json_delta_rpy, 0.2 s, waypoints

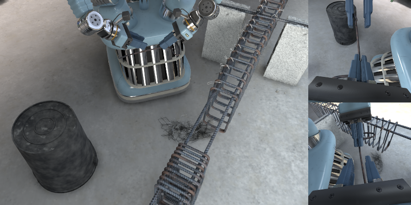R 379 -109 565, -3 81 -59, 100 4 0, 30. L 378 -17 531, -5 -77 -64, -99 13 -9, 5. Camera 1215 -288 1275, -59 16 -79, 27 96 0

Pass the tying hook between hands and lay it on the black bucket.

{"right": {"position": {"x": 0.2, "y": 19.3, "z": -31.1}, "rotation": {"roll": 0.0, "pitch": 0.1, "yaw": -0.1}}, "left": {"position": {"x": 0.0, "y": 0.5, "z": -0.4}, "rotation": {"roll": 0.2, "pitch": 0.0, "yaw": 0.8}, "grip": 0.00}}
